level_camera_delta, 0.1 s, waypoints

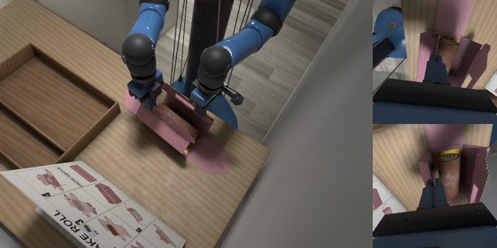R -56 715 445, 9 99 -9, 63 1 77, 6. L 103 716 431, -3 100 -3, -64 -5 -77, 1. Base. Camera 1722, 7 88 47, 100 -8 0

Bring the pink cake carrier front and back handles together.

R500502500501500499494 L500501500499499501499 B500500500
